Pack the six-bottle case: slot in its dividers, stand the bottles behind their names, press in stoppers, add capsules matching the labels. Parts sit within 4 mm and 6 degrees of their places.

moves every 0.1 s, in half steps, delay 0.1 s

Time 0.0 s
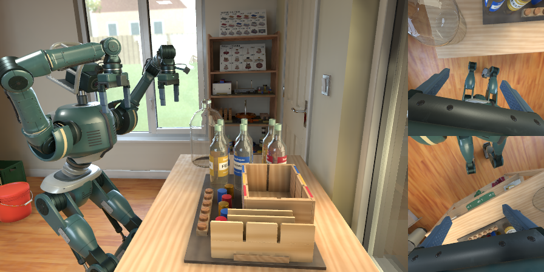C515 R417541497500600501538499592110e357506457 L458546557500600501462501407110e431507625

hold
R500496500 L500496500
R500484500e500484500 L500486500e500484500
R500470500e500468500 L500470500e500468500
R500456500e500456500 L500456500e500456500
R500448500e501454503 L500446500e499454497
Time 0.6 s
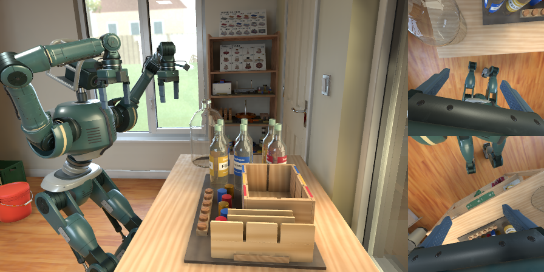C515 R417535497500600501538499592110e357501457 L458540557500600501462501407110e431502625

R500448500e501454503 L500448500e499454497
R499452502e502456501 L500452500e500456500
R500456500e500456500 L500456500e500456500
R500456500e500456500 L500456500e500456500
R500458500e500456500 L500458500e500456500
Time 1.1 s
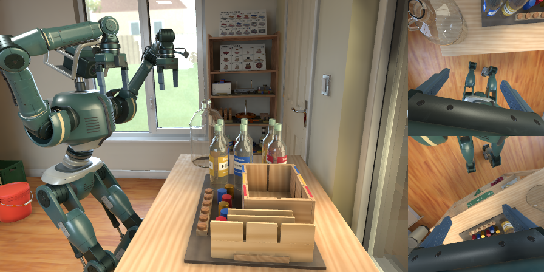C515 R417522497500600501538499592110e357489457 L458527557500600501462501407110e430490624

R500456500e500458500 L500456500e500456500
R500458500e500458500 L500458500e500458500
R500460500e500458500 L500460500e500458500
R500468500e499460497 L500466500e501460503
R500478500e499468494 L500478500e502468504
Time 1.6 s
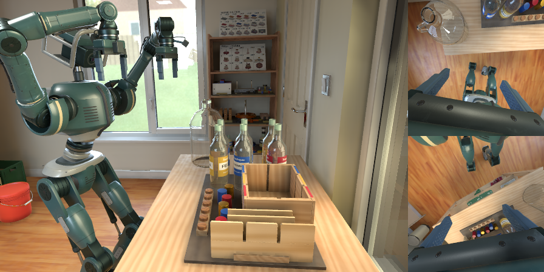C515 R417512497500600501538499592110e357478457 L458517557500600501462501407110e430479624

R500492500
hold
hold
hold
hold
B500499502
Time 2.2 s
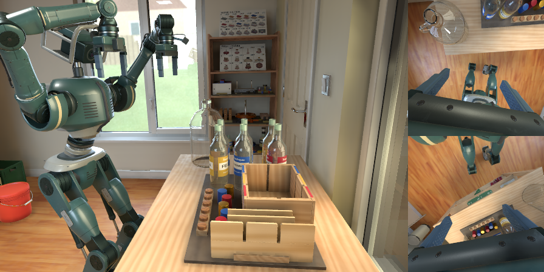C515 R417511497500600501538499592110e357476457 L458516557500600501462501407110e431477625

L500500500 B502496509
B505492521
R501500498 B508487533
B511483544
B513479554
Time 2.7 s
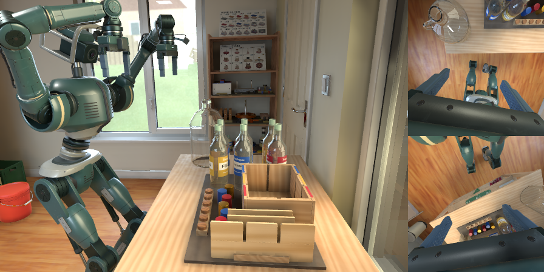C515 R423511497500600501530499595110e367476452 L459516560500600501470501404110e426477626

B515475563
B517472570
B519471575
B520470580
B520469582
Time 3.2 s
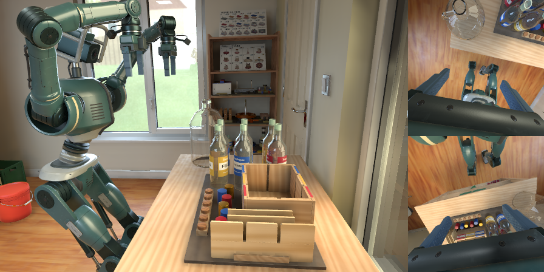C515 R441511500500600501505499600110e397476442 L459516570500600501496501400110e410477625

B520469582
B520469580
B519470577
B518472572
B516475565
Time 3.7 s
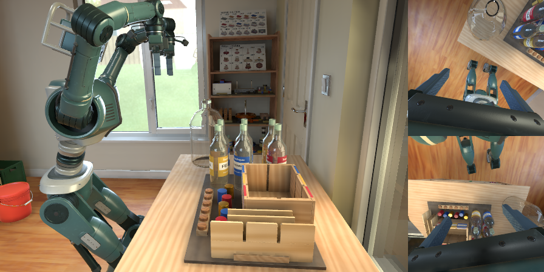C515 R458511509500600501477499597110e433476441 L456516581500600501524501403110e394477620

B514478556
B511482547
B508486537
B505491525
B503495513
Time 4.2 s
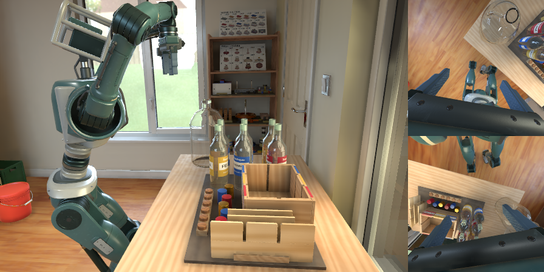C515 R467511516500600501461499592110e453476445 L453516587500600501539501408110e385477616

hold
hold
hold
hold
hold
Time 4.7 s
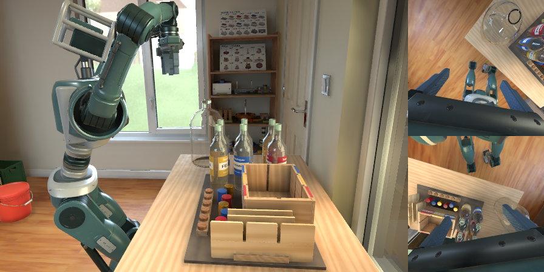C515 R467511516500600501461499592110e453476445 L453516588500600501540501408110e385477616

hold
R503500499
R508500498503506499500
R520500494506516499500
R533500490509526497500e511516479
R549500484514536497500e519524471
R562504478517546496500e521532464
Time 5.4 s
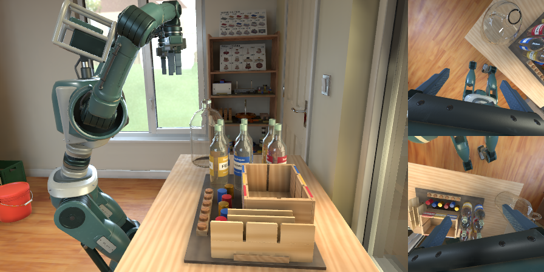C515 R474511514502600507477493597110e456479441 L453516588500600501540501408110e385477615

R575506470519556496500e521538456
R584508462523566498500e521544449
R595512452526576500500e519552445
R605520442529584502500e516560442
R611528429531590503500e514568438
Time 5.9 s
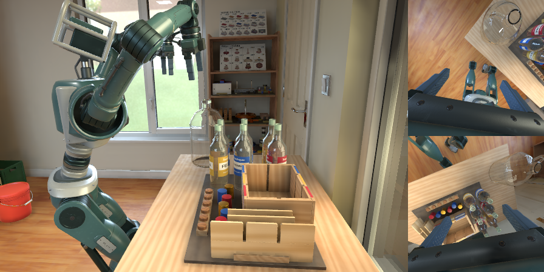C515 R497514503512596524538473589110e461491428 L453516588500600501540501408110e385477615

R613536414532596506500e508572436
R613546399532602509500e501576436
R609556387534606510500e494580436
R601564377534606510500e487582439
R589572367533606512500e479586441
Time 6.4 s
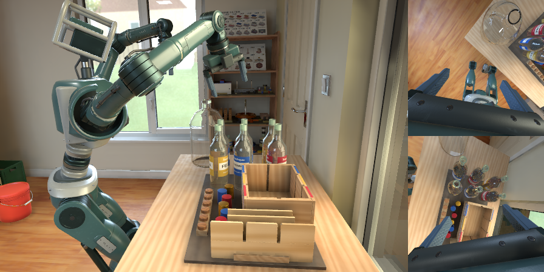C515 R525527476531590532592463514110e460512412 L453516588500600501540501408110e385477616

R578580358533606512500
R563586352531604511500
R548592350531602511500
R530592350528596509500
R516590358523588508500
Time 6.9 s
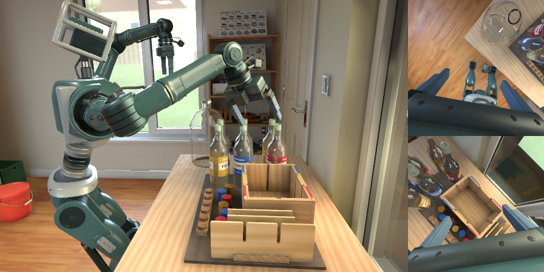C515 R540550437547586519565481426110e451532399 L453516588500600501540501408110e385477616

R502582368520582506500
R493576379518574505500
R486568393515564503500
R482558410512554500500
R481548426509544501500
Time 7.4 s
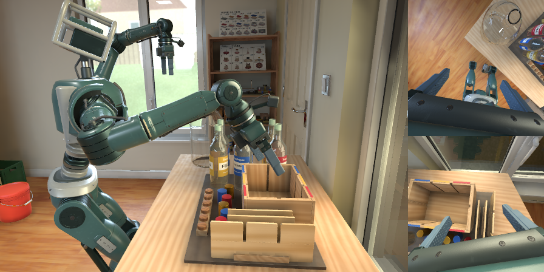C515 R537570407550586501508497400110e439544394 L453516588500600501540501408110e385477616

R484536444506534502500
R488522464504522500500
R495510482
R499504494
hold
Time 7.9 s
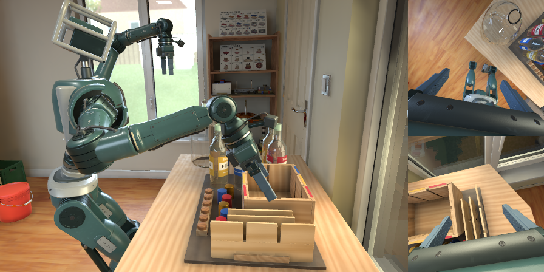C515 R535575398550587496491500400110e435547393 L453516588500600501540501408110e385477616

hold
hold
R497510501500502500460
R496520500500502500460
R495528497500502500460
R497530498500500500460
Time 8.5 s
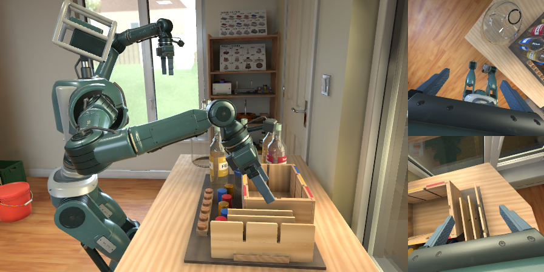C515 R534579398550587495490500401089e434547392 L453516588500600501540501408110e385477616

R496534500500500500460e491514499
R494534498500502500460
R495534497500502500460
R495532497500502500460
R494534498
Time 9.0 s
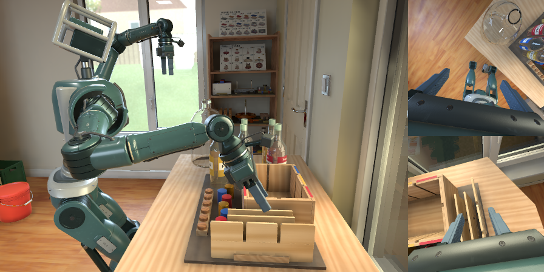C515 R533587397550587494489500401044e432550392 L453516588500600501540501408110e385477615

R496534500
R497544498
R498554499
R498556499e497506501
R500548500e502504501
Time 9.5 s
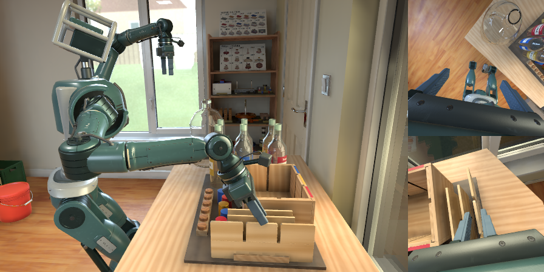C515 R532599397550587494488500401022e430550392 L453516588500600501540501408110e385477615

R500538500
R500528500
R500514500
hold
hold
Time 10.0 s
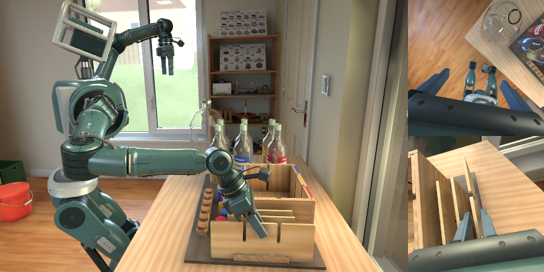C515 R532605397550587494488500401022e431550392 L453516588500600501540501408110e385477615

R500500500500500500478
hold
hold
hold
hold
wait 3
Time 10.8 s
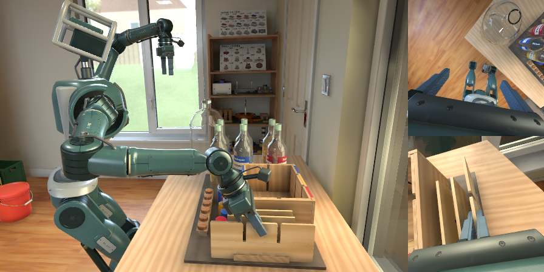C515 R532605397550587494488500401005e431550392 L453516588500600501540501408110e385477615

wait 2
R500488500
R502472501
R502452501
R500436500
R498416499
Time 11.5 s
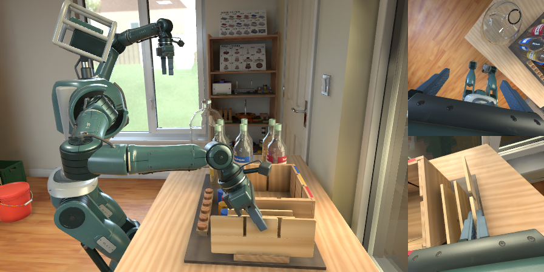C515 R532598397550587494488500401005e430550392 L453516588500600501540501408110e385477615

R500400500
R502392504500498500500e521492504
R503394509498494499500
R509416523498482499500
R515444539499470502500
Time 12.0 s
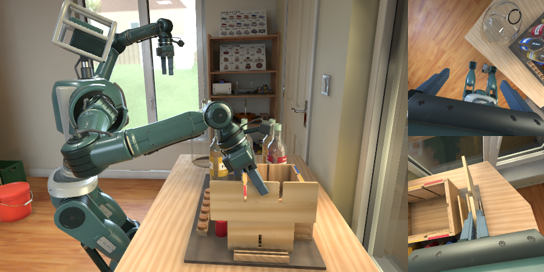C515 R532573398550586496492500400005e435547392 L453516588500600501540501408110e385477615

R520474546499464502500
R519492548500462500500
R516502549501462498500
R516502549500460500500
R517502547500462500500
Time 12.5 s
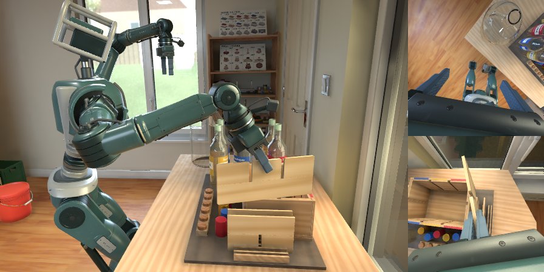C515 R537568411549587512525500403005e440542394 L453516588500600501540501408110e385477615

R516502549500462500500
R514502548500462500500
R514502548500462500500
R516502546500462500500
R516500546500462500500
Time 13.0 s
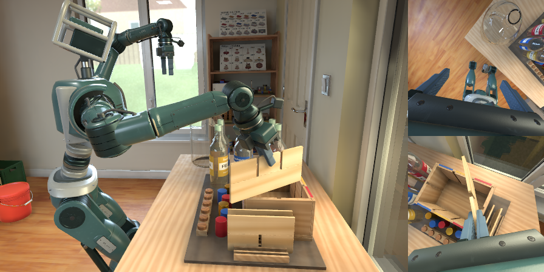C515 R541569423541587528557500418005e448537397 L453516588500600501540501408110e385477615

R514500548500462500500
R514502548500462500500
R514502545500462500500
R514502545500462500500e536472528
R514502545500462500500
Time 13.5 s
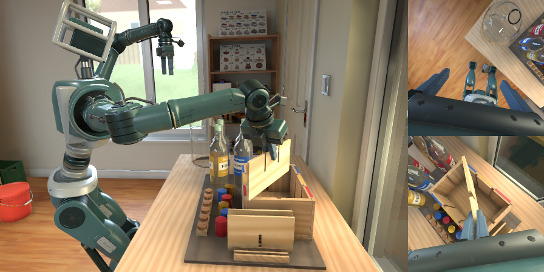C515 R545569435529587541581500442005e457531403 L453516588500600501540501408110e385477615

R516498546498462499500
R514502545498462499500
R514502545500464500500
R512502541500466500500
R509500537500468500500
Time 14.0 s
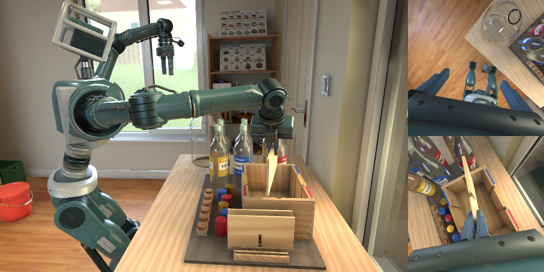C515 R549569447514587548596500472005e468527414 L453516588500600501540501408110e385477615

R509500527500476500500
R506500516500484500500
R503500507
hold
hold
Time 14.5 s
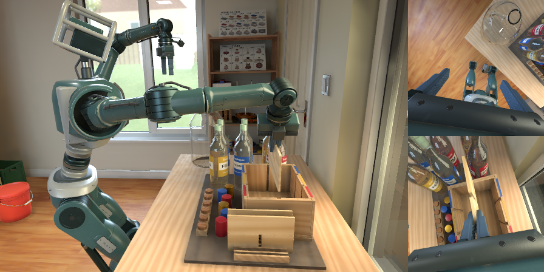C515 R551570452506587550599500488005e473526419 L453516588500600501540501408110e385477615

R498508499500498500500
R498518499
R498528499499498502500
R498532499
R500540500
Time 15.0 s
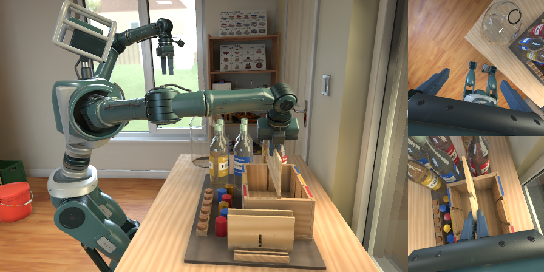C515 R550575452504587549599501490005e473528419 L453516588500600501540501408110e385477615

R500548500
R500558500
R500566500
R500570500
R500566500
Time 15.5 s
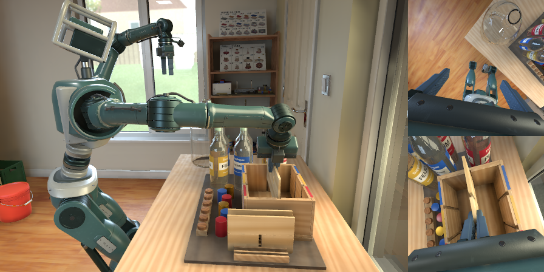C515 R550590452505587549599501490005e474533419 L453516588500600501540501408110e385477615

R500554500e506512506
R500540500
R500526500
R500520500
R500512500
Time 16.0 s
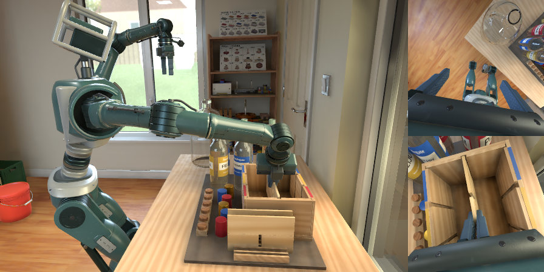C515 R550600452505587549599500490005e475536420 L453516588500600501540501408110e385477616

R498510499500500500513
hold
R500508500
hold
hold
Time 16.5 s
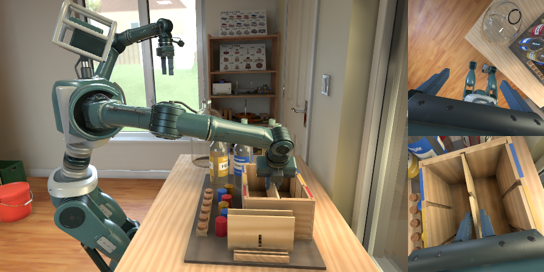C515 R550601452505587549599500490018e475537420 L453516588500600501540501408110e385477616

hold
hold
R500486500
R500470500500500500497
R499444497500504500500
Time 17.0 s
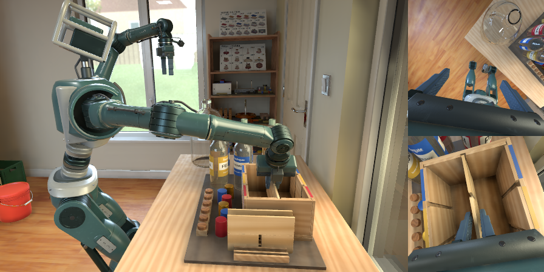C515 R550599452505587549599500490016e474536420 L453516588500600501540501408110e385477616

R497432491499512502500
R496446481499522502500
R495476475498532503500
R495494471498538503500
R495498471498538503500
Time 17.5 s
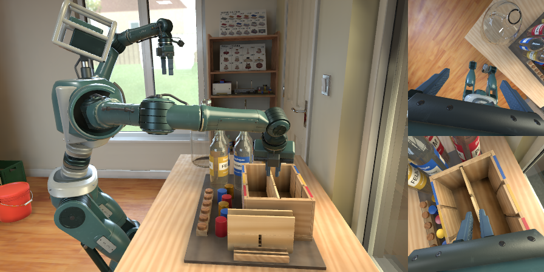C515 R549588447514588546595502468015e468532412 L453516588500600501540501408110e385477616

R494498470498538503500
R494498470497538505500
R494498470497538505500
R494498470498538503500
R494496470498538503500
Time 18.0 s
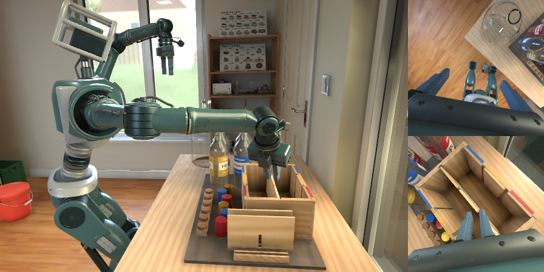C515 R548588439525590537578504438015e460533406 L453516588500600501540501408110e385477616

R492498468498538503500
R494498470498538503500
R492498468498538503500
R492496468497538505500
R492496468495538504500
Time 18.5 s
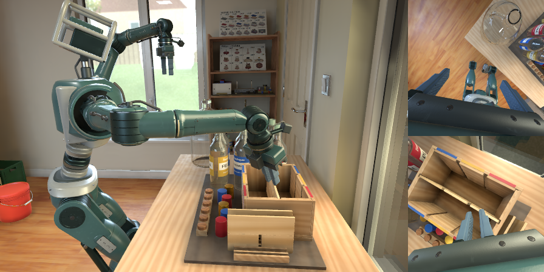C515 R546587431533591524552504415015e454535401 L453516588500600501540501408110e385477616

R492498468496538502500
R492498468498538503500
R490498467498538503500
R492498468497538505500
R490498467497538505500
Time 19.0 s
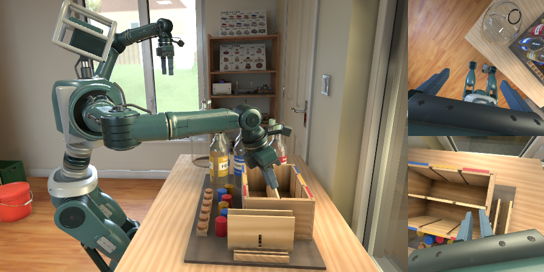C515 R543586422536593509520502402015e451536399 L453516588500600501540501408110e385477616

R491498470498536503500
R491498470498534503500
R491500473498532503500
R494502480496524502500
R496502488497516501500
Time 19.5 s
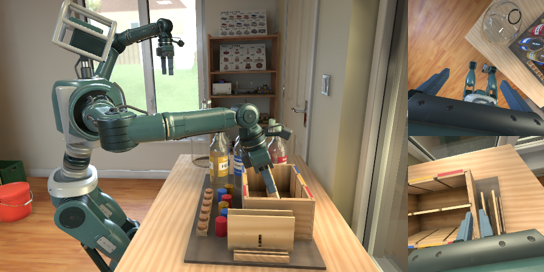C515 R541586415534594497491500400015e450537398 L453516588500600501540501408110e385477616

hold
R498500499
hold
hold
R499502487
R498506470
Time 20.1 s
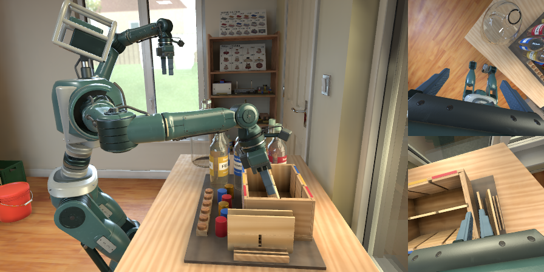C515 R541586414534594495488499401015e449537398 L453516588500600501540501408110e385477616

R495514449
R493526441
R497546457
R499564483
R501562498
